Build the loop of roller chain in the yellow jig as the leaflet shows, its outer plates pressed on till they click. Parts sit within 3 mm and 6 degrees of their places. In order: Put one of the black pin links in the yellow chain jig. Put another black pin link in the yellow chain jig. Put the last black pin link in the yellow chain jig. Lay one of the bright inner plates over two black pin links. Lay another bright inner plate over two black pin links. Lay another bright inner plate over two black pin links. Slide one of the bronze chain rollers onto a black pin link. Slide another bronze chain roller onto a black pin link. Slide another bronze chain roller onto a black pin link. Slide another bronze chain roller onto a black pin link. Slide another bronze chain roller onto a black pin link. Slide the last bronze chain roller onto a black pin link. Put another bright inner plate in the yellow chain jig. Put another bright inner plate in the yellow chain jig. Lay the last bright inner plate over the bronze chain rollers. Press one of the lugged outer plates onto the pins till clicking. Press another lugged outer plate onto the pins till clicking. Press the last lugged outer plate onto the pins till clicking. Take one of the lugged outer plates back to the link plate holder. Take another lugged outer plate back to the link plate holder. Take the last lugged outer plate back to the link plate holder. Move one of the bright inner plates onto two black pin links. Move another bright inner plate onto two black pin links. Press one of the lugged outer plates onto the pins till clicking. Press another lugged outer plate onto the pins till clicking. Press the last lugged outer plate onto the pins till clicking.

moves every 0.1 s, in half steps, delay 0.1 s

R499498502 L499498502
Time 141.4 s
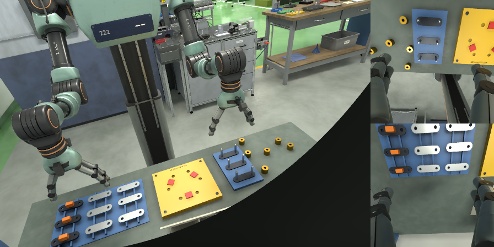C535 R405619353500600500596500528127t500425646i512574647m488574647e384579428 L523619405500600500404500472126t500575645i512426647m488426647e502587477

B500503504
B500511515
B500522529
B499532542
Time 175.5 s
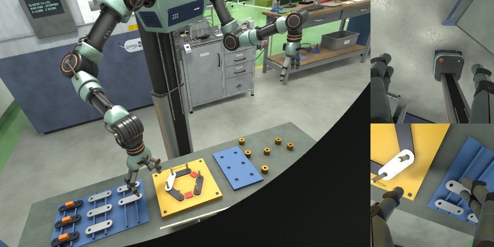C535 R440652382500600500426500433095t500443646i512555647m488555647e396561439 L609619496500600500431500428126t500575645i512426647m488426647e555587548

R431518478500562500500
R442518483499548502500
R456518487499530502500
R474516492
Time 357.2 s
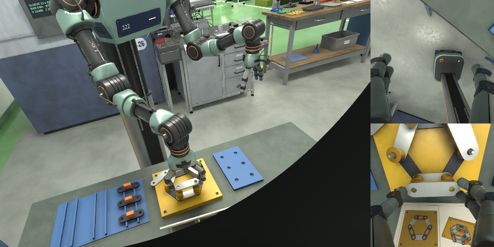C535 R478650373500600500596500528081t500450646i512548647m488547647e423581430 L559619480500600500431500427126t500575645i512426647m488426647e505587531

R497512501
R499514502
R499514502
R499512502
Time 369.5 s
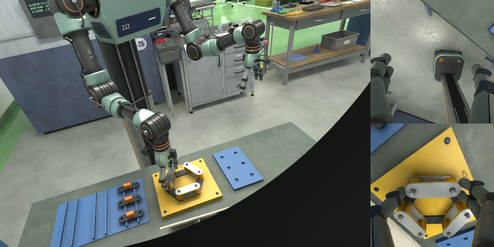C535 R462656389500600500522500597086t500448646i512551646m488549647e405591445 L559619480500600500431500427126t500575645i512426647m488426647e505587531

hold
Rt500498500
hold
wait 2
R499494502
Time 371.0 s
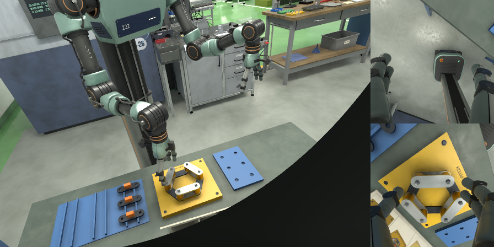C535 R462647389500600500523500597095t500443646i512555646m488555647e404591444 L559619480500600500431500427126t500575645i512426647m488426647e505587531

R451504501500482500500t500514500i500487500m500488500
R420510502500472500500i500487500m500488500
R396514501500466500500i500488500m500488500
R382516501498460499500i500488500m500488500
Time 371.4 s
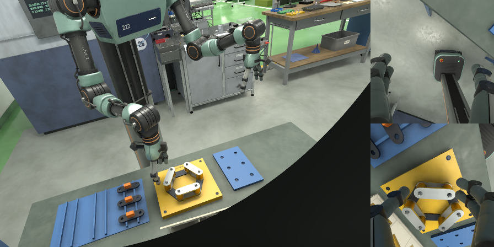C535 R455648389500600500513500599077t500453646i512547646m488547647e394591444 L560619480500600500431500427126t500575645i512426647m488426647e505587531

R382516501498458499500t500503500i500488500m500488500
R395516502500464500500t500505500i500488500m500488500
R420516502502474501500t500511500i500488500m500488500
R447516501500486500500t500512500i500495500m500495500
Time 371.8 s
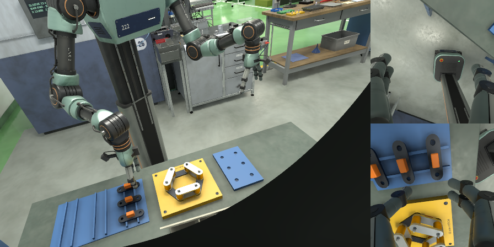C535 R427653389500600500481501598057t500459646i512532647m488532647e367585442 L559619480500600500431500427126t500575645i512426647m488426647e505587531

R467514502500494500500t500512500i500495500m500495500
R483508503t500501499i500499500m500498500
Rt500504498i500494499m500494499
Rt500502500i500499500m500499500
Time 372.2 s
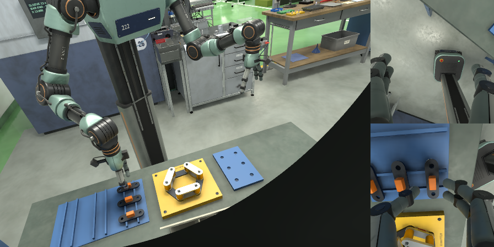C535 R419656389500600500474500596038t500471646i512525646m488525647e360581440 L559619479500600500431500427126t500575645i512426647m488426647e505587531

Rt500507499i500497499m500497499
Rt500500501i500501501m500501501
Rt500501500i500499500m500499500
Rt500504499i500497499m500497499
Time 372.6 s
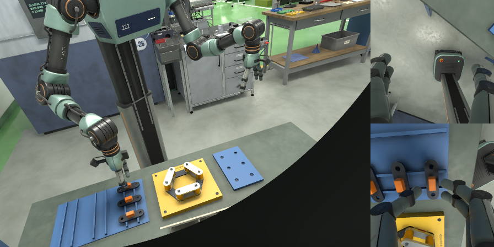C535 R419656389500600500474500597032t500474645i512522646m488522646e360581440 L559619480500600500431500427126t500575645i512426647m488426647e505587531

R501510503t500501500i500499500m500500499
R501526503t500504499i500498499m500498499
R499530502t500500501i500502501m500502501
R499526502m500502501
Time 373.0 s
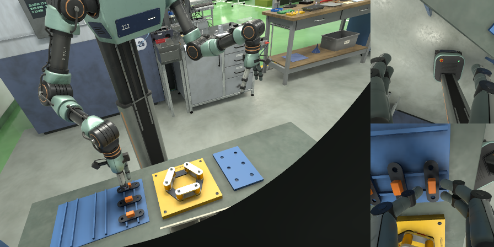C535 R419660389500600500474500597028t500476645i512521646m488521646e361582442 L559619480500600500431500427126t500575645i512426647m488426647e505587531

R501514503
R499504502
Ri500501500
hold
Rt500503500i500497500m500498500
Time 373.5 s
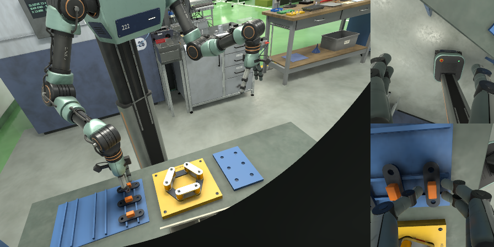C535 R419663389500600500474500597030t500476646i512523647m488523646e363583443 L559619480500600500431500427126t500575645i512426647m488426647e505587531

Rt500505500i500495500m500495500
Rt500505500
Rt500505500i500495500m500495500
Rt500505500i500495500m500495500
Rt500505500i500495500m500495500
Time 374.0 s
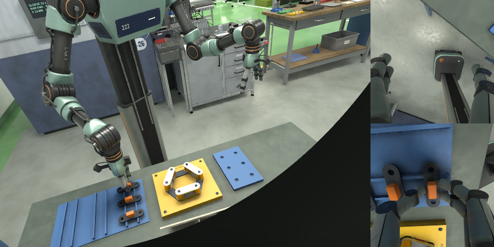C535 R419663389500600500474500597020t500481646i512518647m488518646e363583443 L559619480500600500431500427126t500575645i512426647m488426647e505587531

Rt500505500i500495500m500495500
Rt500505500i500495500m500495500
Rt500504498i500497499m500497499
Rt500509496i500493497m500493497
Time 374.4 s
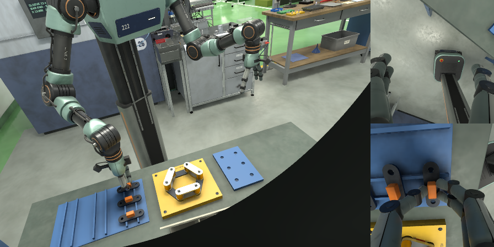C535 R419663389500600500474500597013t500485646i512514647m488515647e363583443 L559619480500600500431500427126t500575645i512426647m488426647e505587531

Rt500514493i500489495m500489495
R499488502i500488494
R502472501t500514494i500486494m500488495
R510454499
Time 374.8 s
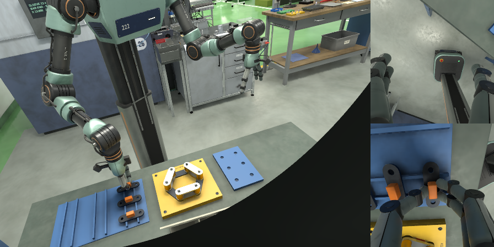C535 R419662389500600500474500597010t500487645i512514647m488513646e363583442 L559619480500600500431500427126t500575645i512426647m488426647e505587531

R525440495
R552448487500524500500
R581464479500554500500
R596478475500570500500
